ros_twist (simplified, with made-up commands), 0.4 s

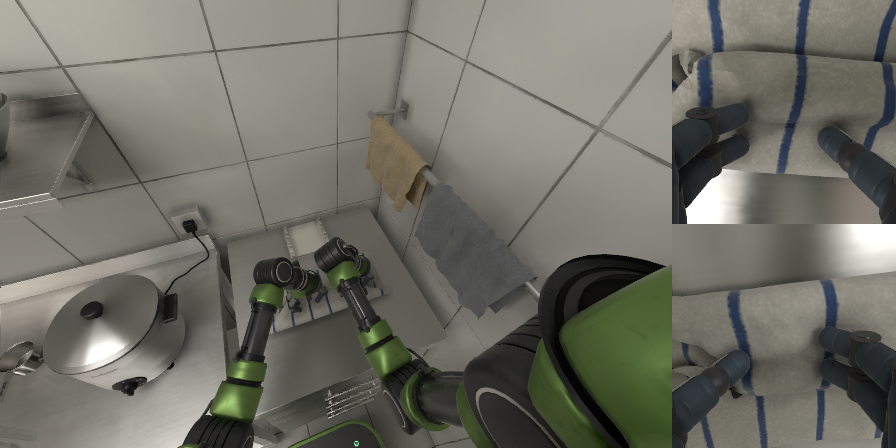R 501 -231 314, 3 0 -100, 1 100 0, 45, tips 0 -31 145, 12 31 147, -12 31 147. L 502 -77 315, 4 0 -100, 0 -100 0, 45, tips 0 31 146, 12 -31 146, -12 -30 147. Base. Head -20 48. Camera 107 -27 1115, 63 -23 -74, -34 -94 0

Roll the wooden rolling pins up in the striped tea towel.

right_twist: {linear: {x: 0.039, y: 0.000, z: 0.001}, angular: {x: 0.00, y: 0.00, z: 0.00}}
right_gripper: {position: 0.045}
right_thumb: {thumb_x: 0.000, thumb_y: 0.000, thumb_z: 0.000}
right_index: {index_x: 0.000, index_y: 0.000, index_z: 0.000}
right_middle: {middle_x: 0.000, middle_y: 0.000, middle_z: 0.000}
left_twist: {linear: {x: 0.038, y: 0.000, z: 0.000}, angular: {x: 0.00, y: 0.00, z: 0.00}}
left_gripper: {position: 0.045}
left_thumb: {thumb_x: 0.000, thumb_y: 0.000, thumb_z: 0.000}
left_index: {index_x: 0.000, index_y: 0.000, index_z: 0.000}
left_middle: {middle_x: 0.000, middle_y: 0.000, middle_z: 0.000}
cmd_vel: {linear: {x: 0.000, y: 0.000}, angular: {z: 0.000}}
head: {pan: 0.00, tilt: 0.00}
